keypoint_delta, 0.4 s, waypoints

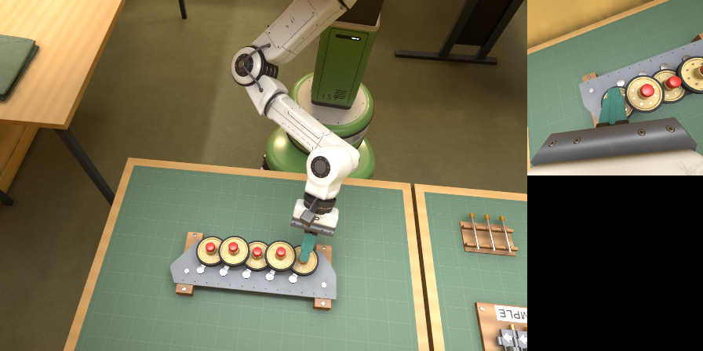R 107 844 291, -17 78 -61, -96 0 28, 0. Base. Camera 949, 1 86 51, 100 -1 0

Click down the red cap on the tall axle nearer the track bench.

R461474503488500502489500505 B500500500
